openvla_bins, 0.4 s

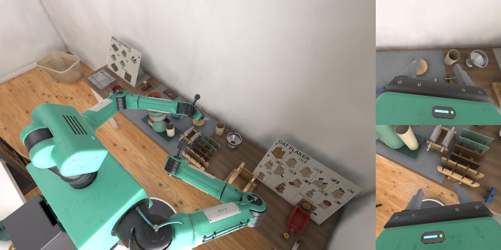R -50 200 1096, 8 5 100, 99 9 -8, 80. L 99 -73 1222, 60 9 80, 56 66 -49, 86. Base. Camera 1158, -1 -58 -81

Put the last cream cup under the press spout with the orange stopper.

129 128 127 128 128 128 185 190 159 155 133 141 138 200 128 128 128
